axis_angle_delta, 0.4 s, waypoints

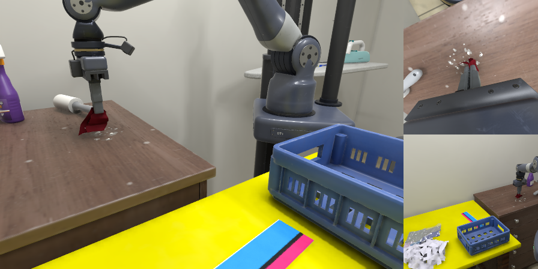R 354 -489 873, 1 0 -100, 74 67 0, 2. Camera 889 -132 1027, -92 -17 -35, -18 98 0

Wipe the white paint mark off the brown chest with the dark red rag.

position: 1.6 2.0 -3.3; rotation: 0.96 0.25 0.10 0.2; gripper: 0.0
